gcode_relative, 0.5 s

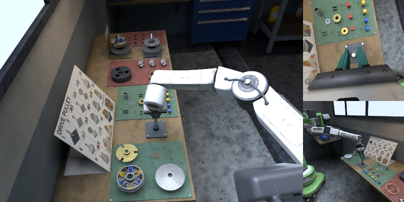R 1035 -117 114, 37 -34 -86, -68 -73 0, 25. Base. Camera 471 427 914, 54 -50 -68, -71 -71 -4

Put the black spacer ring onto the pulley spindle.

G91 G1 X0.5 Y-0.5 Z-62.1 A0.0 B0.1 C0.4 S17.4
